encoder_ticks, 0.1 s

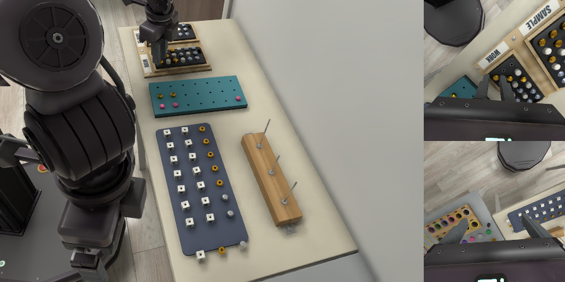R joints -20 126 25 119 -73 29 138, 405 -325 258, 0 0 -100, 0 100 0, 110. L joints 93 62 -115 122 -70 -10 123, 366 251 49, 0 0 -100, 40 92 0, 21. Torso joints 732. Base. Camera 496 -490 693, 4 60 -80, 99 8 12
1823,3478,2331,3407,1220,2378,3617,110,3105,2758,742,3431,1254,1929,3453,21,732,0,0,2048

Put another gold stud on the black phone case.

1821,3478,2330,3406,1221,2377,3616,110,3108,2683,746,3425,1252,1938,3517,21,732,0,0,2048
